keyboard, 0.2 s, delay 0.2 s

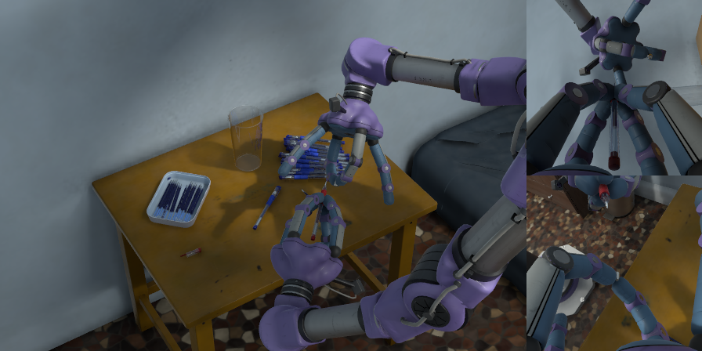R 117 1249 1318, -24 62 -74, -35 66 67, 2, tips 0 -11 162, 121 0 175, 0 10 162, -121 0 174. L 79 1206 1220, 27 -26 93, 48 87 10, 4, tips 0 11 178, 11 1 179, 0 -12 178, -12 1 178. Camera 1420, -2 68 73, 100 3 0

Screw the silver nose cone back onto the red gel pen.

R> a8 r17 s5 k5 q2 j6 x2 L> a3 r2 w3 k1 e1 l3 x4
